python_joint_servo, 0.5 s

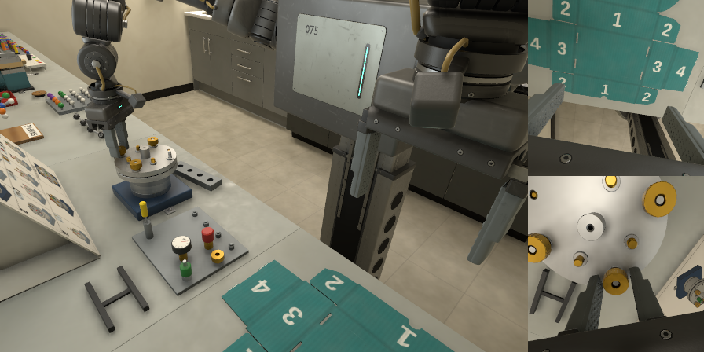R joints 118 41 -128 111 -65 12 -154, 494 -322 138, 0 0 -100, 76 65 0, 31. L joints -26 139 40 121 -67 37 157, 424 345 323, 0 0 -100, 0 -100 0, 110. Torso joints 752. Base. Camera 697 438 517, -56 -63 -53, -76 65 3
right.servo_j([2.051, 0.709, -2.229, 1.944, -1.135, 0.217, -2.683])
right.gripper.move(0.031)
left.servo_j([-0.456, 2.429, 0.703, 2.105, -1.172, 0.652, 2.737])
left.gripper.move(0.110)
torso.move(0.752)
base.move(0.000, 0.000, 0.000)

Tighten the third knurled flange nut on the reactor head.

right.servo_j([2.051, 0.708, -2.230, 1.942, -1.135, 0.217, -2.687])
right.gripper.move(0.000)
